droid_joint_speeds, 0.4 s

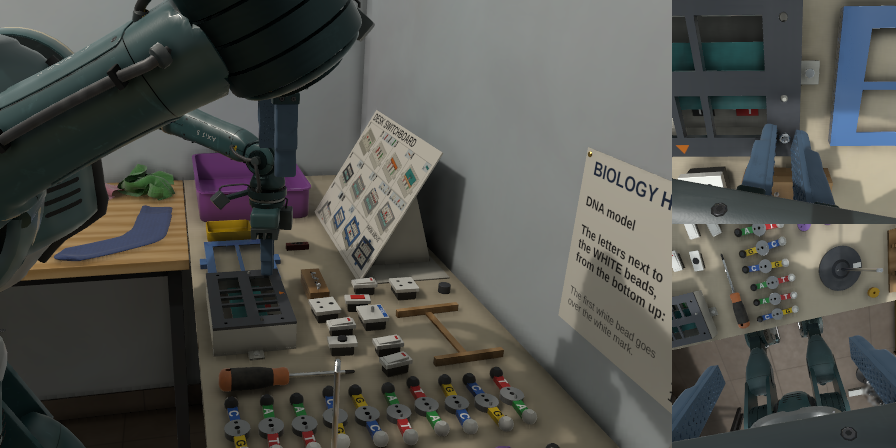R joints 120 25 -86 106 -59 98 -96, 349 -50 389, 0 0 -100, 0 -100 0, 110. L joints 63 72 -82 107 -103 75 -158, 399 362 64, 0 -1 -100, 24 97 0, 15. Torso joints 404. Base. Camera 244 -726 562, 24 91 -35, 97 -24 4

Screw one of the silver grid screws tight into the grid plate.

[0.00, 0.00, 0.00, 0.00, 0.00, 0.00, 0.00, 0.00, -0.05, 0.00, 0.04, 0.00, -0.01, -0.01, 2.21, 0.87, 0.002, 0.000, 0.000, 0.000]
